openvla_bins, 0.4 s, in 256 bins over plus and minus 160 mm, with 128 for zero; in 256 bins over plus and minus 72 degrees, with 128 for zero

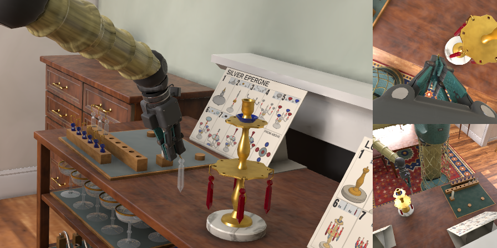R -31 63 1519, 24 82 52, 67 25 -70, 1. Base. Camera 657, 7 -96 -26

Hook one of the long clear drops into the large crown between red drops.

161 149 71 129 125 127 0 128 128 128
